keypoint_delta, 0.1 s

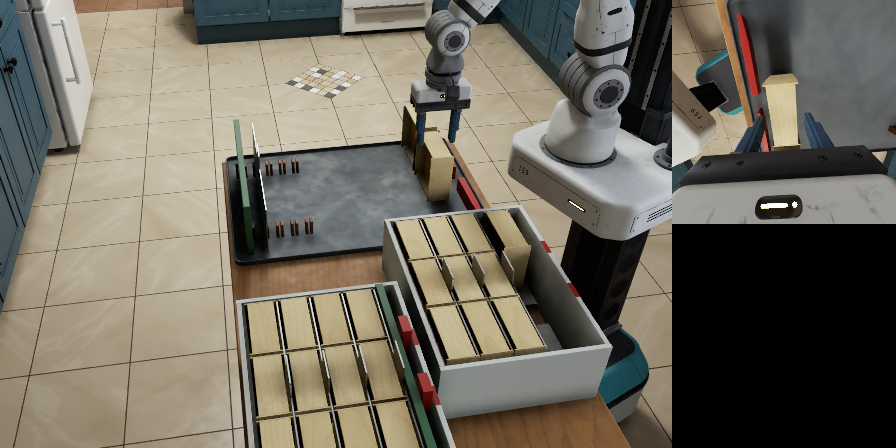R 205 746 1247, -1 100 0, -99 -1 -17, 56. Base. Camera 876, 0 62 79, 100 0 0

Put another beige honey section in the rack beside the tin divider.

R500516500477500496522500503 B500500500
